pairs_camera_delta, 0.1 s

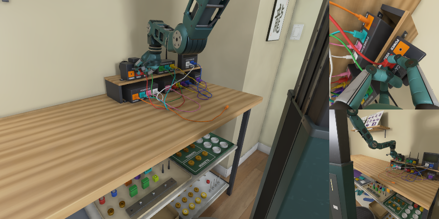R -114 -187 936, -48 43 77, -48 -86 18, 27, tips 0 30 107, 16 9 152, -15 9 151. Base. Camera 370, 1 -91 -42

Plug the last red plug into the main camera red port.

position x=-5 y=-5 z=+5 rotation rx=-2.3 ry=-0.3 rz=-2.4 grip=-15 thumb thumb_x=+0 thumb_y=+0 thumb_z=-1 index index_x=-19 index_y=-11 index_z=-11 middle middle_x=+18 middle_y=-10 middle_z=-10 | base forward=+0 left=+0 turn_left=+0.0
